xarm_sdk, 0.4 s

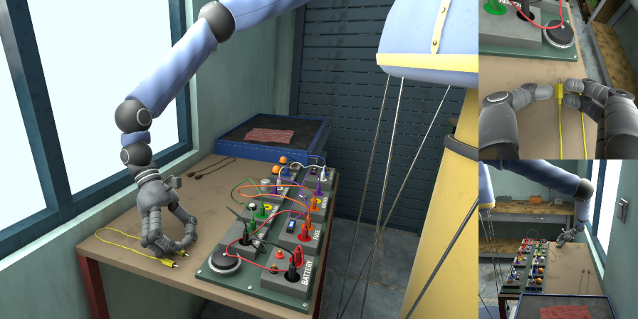R 676 18 13, -43 55 -72, 58 78 24, 18, tips 0 -21 158, 15 20 160, -15 20 160. Base. Camera 600 581 453, -10 -93 -36, -99 10 1
arm.set_servo_cartesian([675.6, 18.2, 12.6, 161.4, -40.8, 155.5])
arm.set_gripper_position(101)
arm.move_thumb(0.0, -21.0, 158.3)
arm.move_index(15.2, 19.6, 159.9)
arm.move_middle(-15.2, 19.6, 160.2)
base.move(0.0, 0.0, 0.0)

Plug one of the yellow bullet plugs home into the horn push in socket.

arm.set_servo_cartesian([674.8, 16.9, 10.5, 161.5, -40.8, 155.4])
arm.set_gripper_position(78)
arm.move_thumb(0.0, -18.7, 159.2)
arm.move_index(15.2, 15.6, 159.9)
arm.move_middle(-15.2, 15.9, 160.1)
